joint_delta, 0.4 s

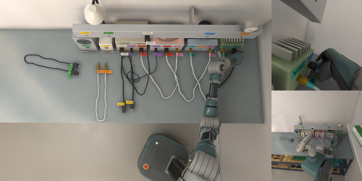R joints -10 32 73 69 -41 -58 95, 21 -847 892, -8 -60 -80, -77 -47 43, 23, tips 16 21 125, 15 74 125, 6 43 74, -10 40 66, -22 39 59. Torso joints 759. Base. Camera 394 -218 2125, 6 -12 -99, -90 -44 0

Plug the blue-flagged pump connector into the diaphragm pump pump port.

R468475445510405483536492t499505500i500494500m500500500r500500499l501500499 T501 B500500500
